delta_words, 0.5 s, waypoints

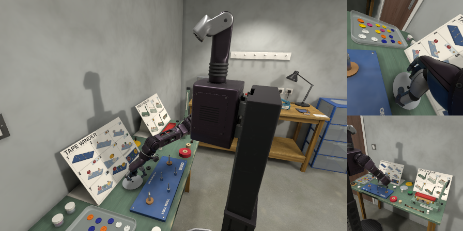R -182 628 662, 2 99 -12, -92 -3 -40, 30, tips 13 10 91, 13 69 91, 5 37 62, -8 34 56, -18 33 50. Base. Camera 686, 0 38 93, 100 -1 0

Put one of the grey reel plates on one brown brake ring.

R left 30 down 3 away 28 tipaway 6 ccw 4 tipleft 2 open 1t500500500i500500500m500500500r500500499l501500499 B500501500
